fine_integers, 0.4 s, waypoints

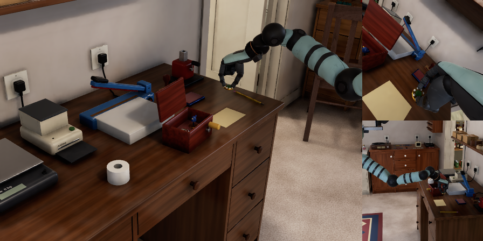R 700 -120 876, 10 -1 -99, 97 23 10, 8, tips 13 30 124, 22 61 126, 5 44 63, -12 43 56, -28 40 51. Base. Camera -5 1115 1486, 52 -71 -48, -80 -61 3
70023,-11962,87624,19015,23894,861,758,1336,3012,12410,2167,6091,12551,500,4448,6284,-1177,4280,5558,-2774,4013,5107,0,0,0

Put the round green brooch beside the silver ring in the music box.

67037,2484,87458,16160,25299,1578,0,1570,4135,12109,2075,4973,12164,500,4452,6278,-1161,4238,5589,-2752,4021,5101,-1,5,0
